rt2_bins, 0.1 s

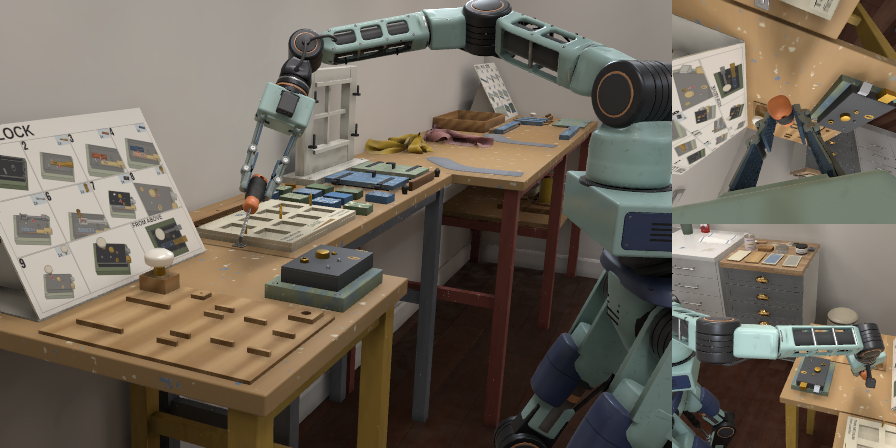R 646 -116 144, 26 51 -82, -94 -5 -33, 32. Base. Camera 514 1278 429, -1 -97 -25, -100 0 4

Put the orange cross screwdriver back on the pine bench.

0 129 127 109 144 143 120 215 128 128 128
